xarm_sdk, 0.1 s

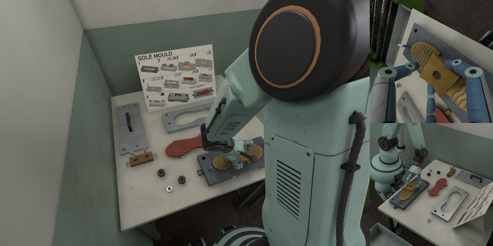R 298 -139 931, 4 -61 -79, 1 79 -61, 60, tips 0 -36 147, 34 19 147, -34 19 147. Base. Head -19 50. Camera 45 185 1526, 61 -21 -76, -32 -95 0
arm.set_servo_cartesian([297.6, -138.7, 930.7, -142.3, 2.3, -179.0])
arm.set_gripper_position(359)
arm.move_thumb(0.0, -36.4, 146.7)
arm.move_index(33.9, 18.7, 147.1)
arm.move_middle(-34.0, 18.8, 146.8)
base.move(0.0, 0.0, 0.0)
head.move(-18.6, 49.8)

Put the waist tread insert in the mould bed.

arm.set_servo_cartesian([298.0, -138.3, 930.5, -141.6, 2.0, -179.2])
arm.set_gripper_position(271)
arm.move_thumb(0.0, -36.9, 146.5)
arm.move_index(10.2, 14.7, 140.2)
arm.move_middle(-10.9, 14.8, 140.8)
